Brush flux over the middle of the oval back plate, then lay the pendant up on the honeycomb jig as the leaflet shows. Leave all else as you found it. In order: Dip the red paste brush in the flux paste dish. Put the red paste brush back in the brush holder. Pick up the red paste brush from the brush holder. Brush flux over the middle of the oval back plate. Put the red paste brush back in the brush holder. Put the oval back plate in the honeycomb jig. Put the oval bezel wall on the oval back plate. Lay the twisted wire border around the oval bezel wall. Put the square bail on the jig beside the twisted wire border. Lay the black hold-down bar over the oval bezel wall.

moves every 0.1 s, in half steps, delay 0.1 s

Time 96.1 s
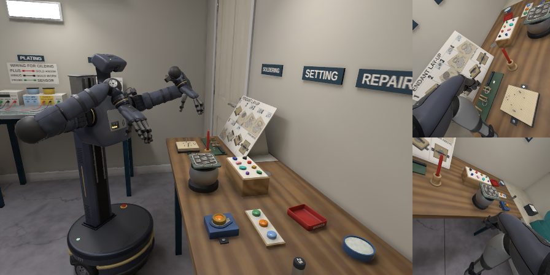C518 R432580483500600500591500459096t515488623i521606624m504606625r487607622l472604602e353563443 L479569569500600500409500541096t515512623i521394624m504394625r487393622l472396602e464548655

hold
R500494500 L500494500
R500482500e500482500 L500482500e500482500
R500466500e500464500 L500464500e500464500
R498452501e500456500 L498452501e500456500
R498450501e503456501 L498450501e499456498
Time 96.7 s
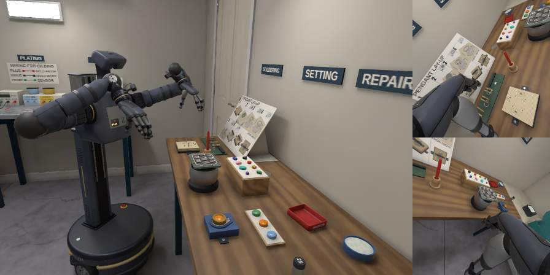C518 R432572482500600500591500459096t515488623i521606624m504606625r487607622l472604602e353557443 L479561569500600500409500541096t515512623i521394624m504394625r487393622l472396602e464542655

R500456500e503460501 L500458500e499460498
R500466500e500464500 L500466500e500464500
R500468500e500464500 L500466500e501464502
R500474500e497466499 L500472500e502466503
hold
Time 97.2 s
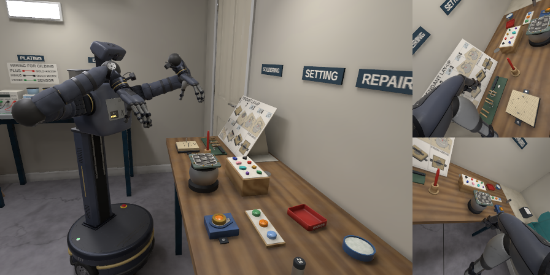C518 R432562482500600500591500459096t515488623i521606624m504606625r487607622l472604602e353546443 L479551569500600500409500541096t515512623i521394624m504394625r487393622l472396602e464531655

hold
hold
R502496499
hold
R498498501
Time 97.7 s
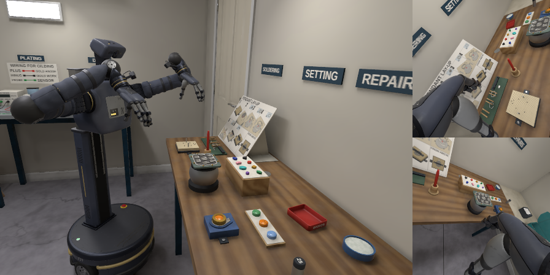C518 R432562482500600500591500459096t515488623i521606624m504606625r487607622l472604602e353546443 L479551569500600500409500541096t515512623i521394624m504394625r487393622l472396602e464531655

B501500495
B502500486
B503500476
B505500467
L498500497 B506500459
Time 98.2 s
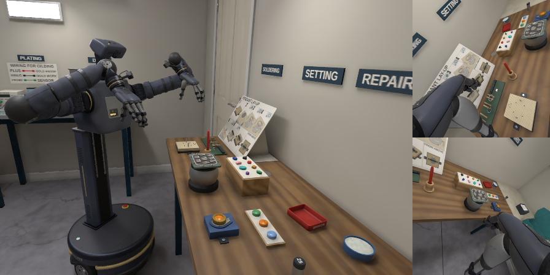C518 R425562475500600500587500451096t515488623i521606624m504606625r487607622l472604602e345546443 L479551558500600500413500549096t515512623i521394624m504394625r487393622l472396602e470531647

R499500498 B507500452
B508500445
R497500499 B509499439
B510499433
L499498498 B511499429
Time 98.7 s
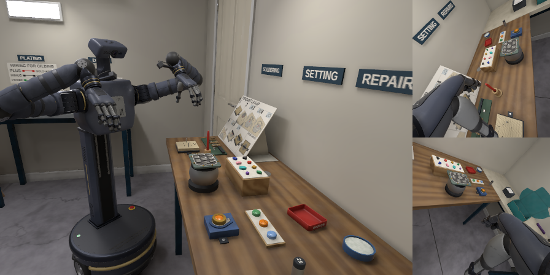C518 R402562459500600500574500432096t515488623i521606624m504606625r487607622l472604602e318546445 L474551527500600500426500568096t515512623i521394624m504394625r487393622l472396602e485531617

R499500498 B511499425
L499500498 B512499423
B512499421
B512499421
B512499421
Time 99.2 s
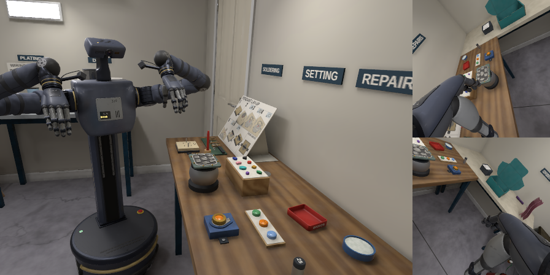C518 R367562445500600500550500413096t515488623i521606624m504606625r487607622l472604602e284546458 L456551488500600500450500587096t515512623i521394624m504394625r487393622l472396602e494531571

B511499423
B511499426
B511499430
B510499434
B509499440
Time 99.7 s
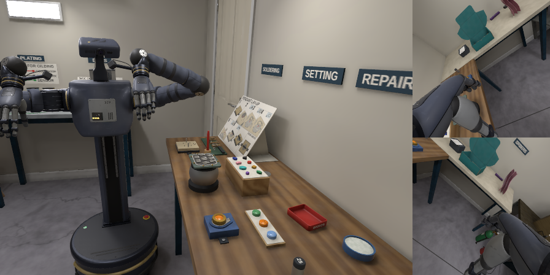C518 R337562443500600500527500404096t515488623i521606624m504606625r487607622l472604602e257546478 L434551462500600500473500596096t515512623i521394624m504394625r487393622l472396602e490531529

B508499447
R501498502 L502498503 B507499454
B505499461
B504500469
B503500478
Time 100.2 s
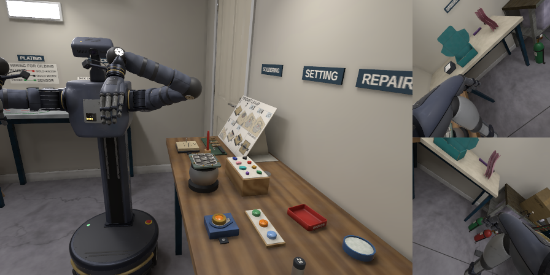C518 R317562446500600500510500401096t515488623i521606624m504606625r487607622l472604602e243546494 L415551448500600500490500599096t515512623i521394624m504394625r487393622l472396602e482531504

R503500501 B502500487
R504500500 L503500501 B502500495
B507500500
B517500501
B529500501
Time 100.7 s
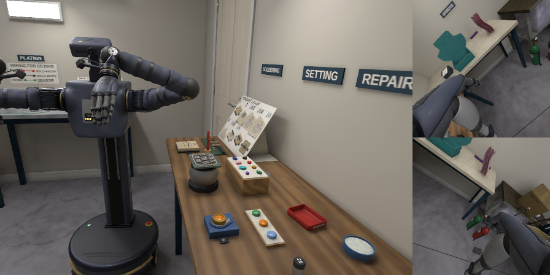C518 R314562442500600500508500400096t515488623i521606624m504606625r487607622l472604602e242546492 L413551443500600500492500600096t515512623i521394624m504394625r487393622l472396602e481531497

B539500502
B547500502
B554500502
B559500502
B563500501
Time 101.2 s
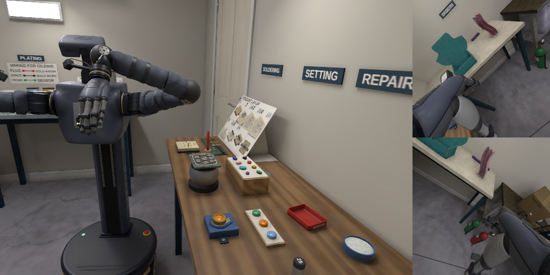C518 R317562412500600500508500400096t515488623i521606624m504606625r487607622l472604602e245546465 L416551413500600500492500600096t515512623i521394624m504394625r487393622l472396602e484531471

B565500500
B565500500
B562500500
B558500500
L500498504 B552500500
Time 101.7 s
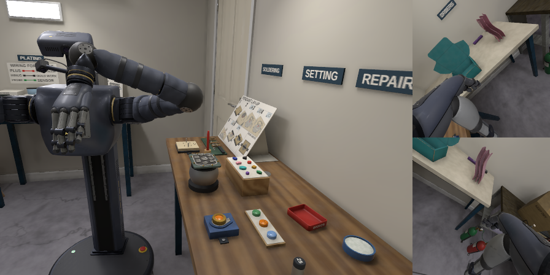C518 R320562378500600501508501400096t515488623i521606624m504606625r487607622l472604602e247546430 L418551378500600500492500600096t515512623i521394624m504394625r487393622l472396602e486531436

B544500500
B535500500
B525500500
B514500500
B505500501
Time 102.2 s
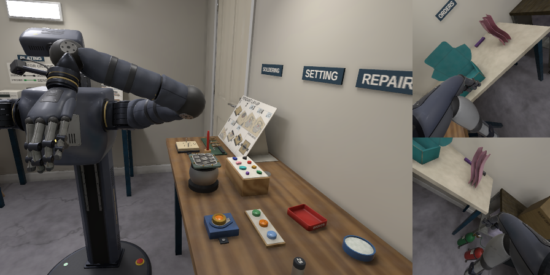C518 R321562363500600501508501400096t515488623i521606624m504606625r487607622l472604602e249546413 L420551364500600501492499600096t515512623i521394624m504394625r487393622l472396602e488531419

B501500503
B500500508
B500500515
B501500521
L503500501 B502500526
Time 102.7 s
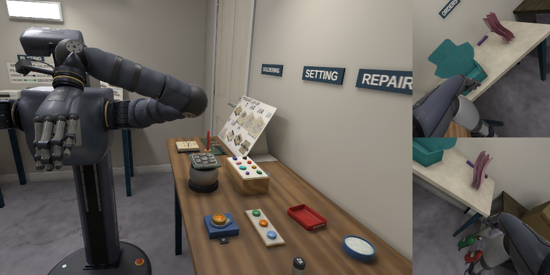C518 R328562360500600500514500401096t515488623i521606624m504606625r487607622l472604602e252546407 L426551367500600500486500599096t515512623i521394624m504394625r487393622l472396602e491531424

B503500532
L501500502 B503500537
R502500499 B503500542
B503500547
R503500501 L503500501 B504500552
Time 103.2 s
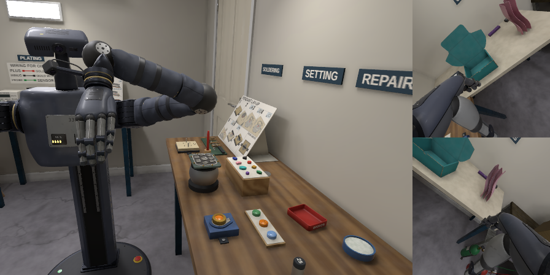C518 R346562354500600500527500404096t515488623i521606624m504606625r487607622l472604602e265546389 L442551374500600500473500596096t515512623i521394624m504394625r487393622l472396602e499531441

B504500556
B505500560
B505500564
B505500568
B505500571
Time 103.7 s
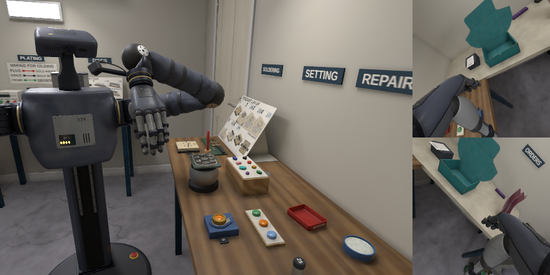C518 R381562349500600500552500414096t515488623i521606624m504606625r487607622l472604602e291546364 L469551395500600500448500586096t515512623i521394624m504394625r487393622l472396602e505531470

R501498502 B506500574
B506500577
L501500502 B506501579
B506501581
B506501582
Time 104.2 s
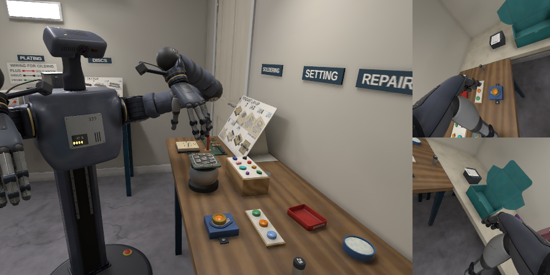C518 R417562355500600500573500431096t515488623i521606624m504606625r487607622l472604602e331546343 L490551422500600500427500569096t515512623i521394624m504394625r487393622l472396602e504531508

B506501583
B506501584
B507501585
B507501584
R501500502 B506501583
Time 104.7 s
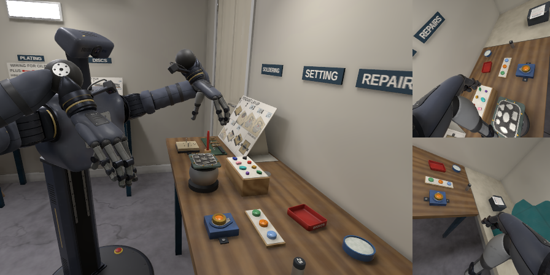C518 R457562373500600500591500458096t515488623i521606624m504606625r487607622l472604602e379546334 L504551460500600500409500542096t515512623i521394624m504394625r487393622l472396602e490531546

B506501583
B506501582
B506501580
B506501577
B506501575
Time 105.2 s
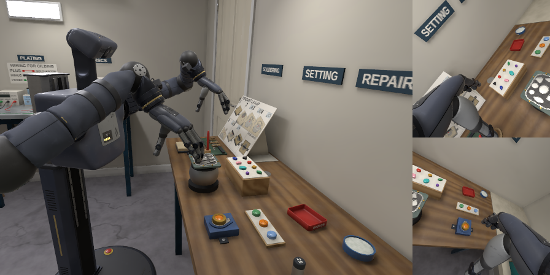C518 R487562402500600500599500488096t515488623i521606624m504606625r487607622l472604602e425546341 L505551499500600500401500512096t515512623i521394624m504394625r487393622l472396602e465531577

B505501572
B505501569
B505501566
B504501563
R499500498 B504501559
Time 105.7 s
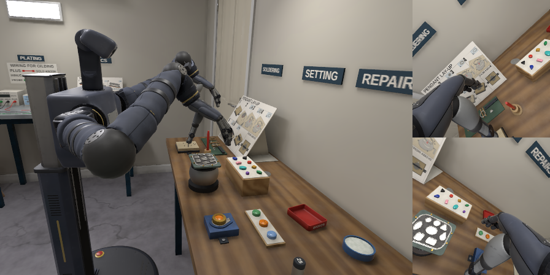C518 R506562436500600500599501517096t515488623i521606624m504606625r487607622l472604602e461546358 L496551534500600500401500483096t515512623i521394624m504394625r487393622l472396602e438531596

L499498498 B504501554
B503501549
B503501545
L499500498 B503501541
B503501535
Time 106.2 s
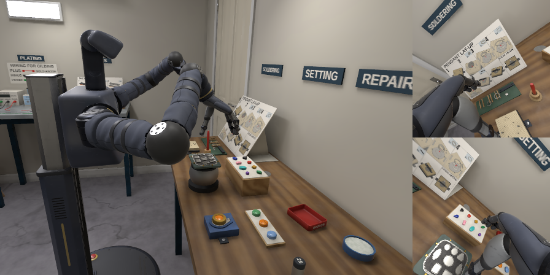C518 R512562457500600500594500533096t515488623i521606624m504606625r487607622l472604602e483546375 L486551552500600500406500467096t515512623i521394624m504394625r487393622l472396602e416531604

L502500499 B502501530
R501500497 B501500524
B501500519
B501500514
R499500498 L501500497 B500500508
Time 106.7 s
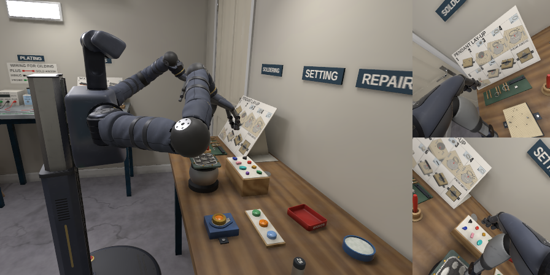C518 R514562469500600500591500541096t515488623i521606624m504606625r487607622l472604602e492546384 L480551561500600500409500459096t515512623i521394624m504394625r487393622l472396602e406531607

hold
hold
hold
hold
hold
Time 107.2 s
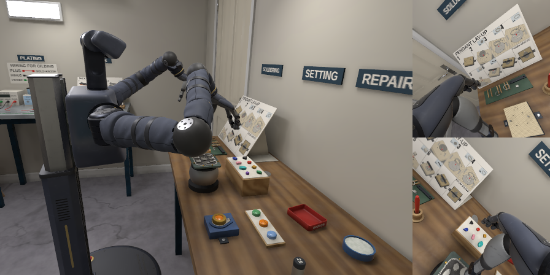C518 R514562469500600500591500542096t515488623i521606624m504606625r487607622l472604602e492546384 L479551561500600500409500458096t515512623i521394624m504394625r487393622l472396602e405531607

Rm500497500
Ri498500500m500480498r500487501l500497502
Ri496500500m501453483r500460494l502476507
Ri495500500m502445459r502440468l506444494
Rm502463455r503451451l507440465
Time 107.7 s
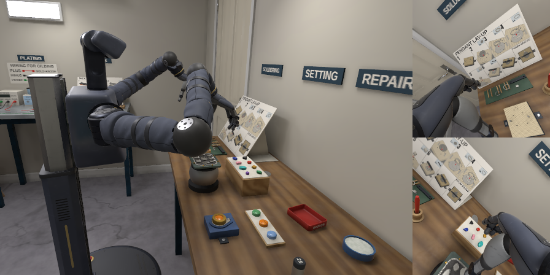C518 R514562469500600500591500542079t515488623i517606624m505557606r487562612l474574609e492546384 L479551561500600500409500458096t515512623i521394624m504394625r487393622l472396602e405531607

Ri498500500m501486469r503478455l504464454
Rl501493468
Rl500501487
Rm500500499r500500498l501501496
Rr500500498l501500497 Lm500503500
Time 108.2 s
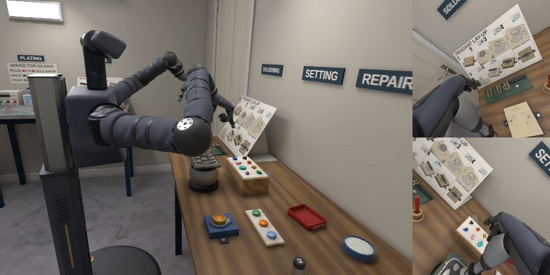C518 R514562469500600500591500542072t515488623i515606624m506543575r490540567l479539561e492546384 L479551561500600500409500458096t515512623i521394624m504394625r487393622l472396602e405531607

Li498500500m500520498r500513502l500503502
Rl500500499 Li496500500m500547483r500540494l502524507
Li495500500m502555459r502561468l506556494
Lm502537455r503549450l507560465
Li498500500m502514469r502522455l504536454
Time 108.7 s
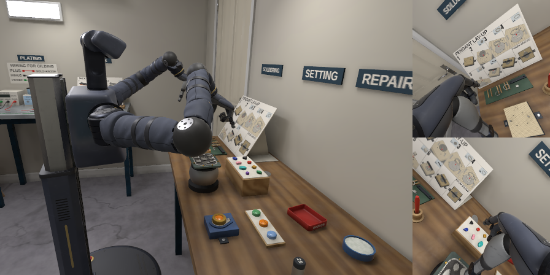C518 R514562469500600500591500542072t515488623i515606624m506544575r490540566l479539560e492546384 L479551561500600500409500458073t515512623i516395624m506454587r489456591l478453595e405531607

Lr501504477l501507468
Ll500499487
Rt500502500i500499500 Lt500499500i500502500m500500499r500500497l501499495
R497502514t500510502i500491502 L503512510500506500500t500490501i500510501
R493508532t500513501i500488501 L510530524500514500500t500486501i500513501
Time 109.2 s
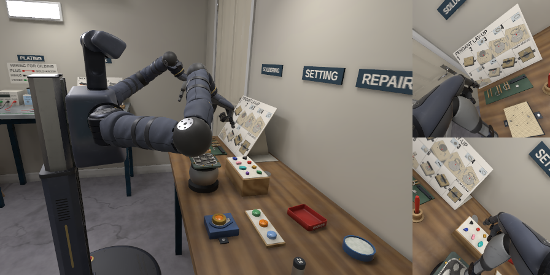C518 R514562470500600500591500542066t515491624i515602625m506544575r490540566l479539560e493546385 L480552562500600500408500460066t515509624i515399625m506457575r490460567l479461560e404532607

R489514556t500514501i500485501 L514550543500522500500t500486499i500515494
R486518578t500511500i500488500 L518564554500528500500t500488493i500514487
R484522594t500511500i500488500 L518560550500528500500t500487485i500513484
R480526600t500512500i500488500 L513544537500522500500t500490485i501510489
R478526604t500511500i500488500e531494603 L507524519t501490489i501509495
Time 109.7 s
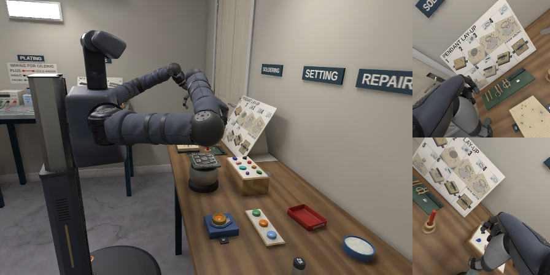C518 R509569495499600499591501542032t515513625i515578626m506544575r490540566l479539560e503545406 L484567574499600500402499483029t516485609i516425608m506457575r490460566l479461560e397543612

R478524604t500510500i500488500e523494605 L501508506499504498500t500496496i500502499
R480522596t500509500i500495500e515498596 Lt500497499i500503500
R481522586t500508500i500495500e508500584 Lt500496500i500502500
R486516567t500505499i500492499m500500499l500500499
R492510545502500499500t500500499i500499500l500501500 L501500497t500500499
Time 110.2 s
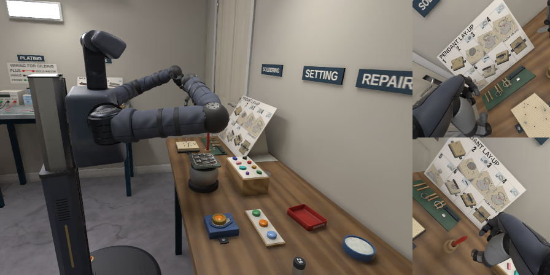C518 R504574518500600499591501542014t515525624i516566625m506543574r490540566l479539559e506544431 L484568575500600500401500484020t516478607i517429608m506457575r490460566l479461560e395544613

R495504524t500501500i499500500l500501500 Lt501497499i501505499m500500498r500499498l500500498
R497502507m500500501l500500501 Lt501500500i500501500m500500499r500499500l500500499
Lt501496499i501503499m500500499r500500499l500500499
Lt500499500i499498500m500500501r500500501l500500501
Lt500500501
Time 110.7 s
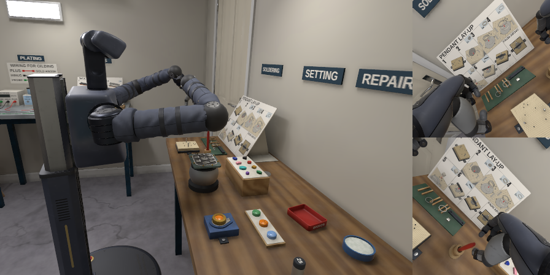C518 R504575520500600500591500542015t515526624i515568625m506543575r490540566l479539560e506545434 L484568575500600500401500484017t517476606i517432607m506457574r490460565l479461559e396544613

R500512500l500500499 Lt500501501
R498528501 Lt500501500
R498540501
R500548500
R502546499
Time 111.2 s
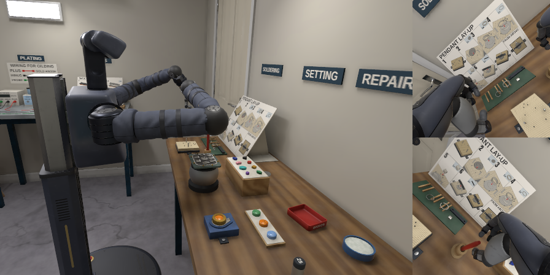C518 R504584520500600500591500542015t515526625i515568625m506543575r490540566l478539559e507549434 L484568575500600500401500484019t517477606i517430607m506457574r490460566l479461560e396544613

R500538500
R499522498
R499508498
hold
Rt500502500i500498500
Rt499505500i500495500
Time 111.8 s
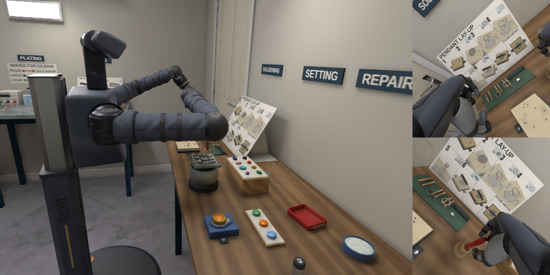C518 R504588520500600500591500542015t515526625i515568625m506543575r490540566l478539559e507552433 L484568575500600500401500484019t517477606i517430607m506457574r490460566l479461560e396544613

Ri500495500
Rt500505500i501494500
Rt500505500i500494500
Rt500505500i500494500
Rt500505500i500494500
